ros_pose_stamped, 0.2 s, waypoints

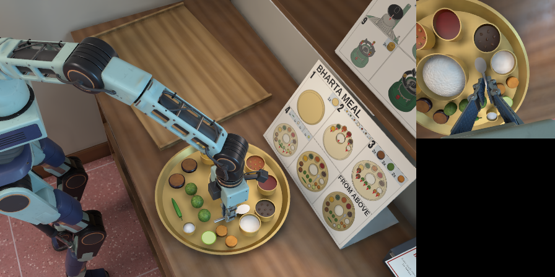R 477 -476 35, 1 1 -100, 0 -100 -1, 7. Base. Camera 181 -1020 1151, 25 56 -79, 91 -41 -1
pose: {position: {x: 0.4770, y: -0.4759, z: 0.0347}, orientation: {x: -1.000, y: 0.001, z: -0.005, w: 0.006}}
gripper: {position: 0.0070}
base: {forward: 0.0000, left: 0.0000, turn_left: 0.000}

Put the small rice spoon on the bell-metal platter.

pose: {position: {x: 0.4768, y: -0.4750, z: 0.0262}, orientation: {x: -1.000, y: 0.001, z: -0.006, w: 0.004}}
gripper: {position: 0.0000}
base: {forward: 0.0001, left: 0.0000, turn_left: 0.000}
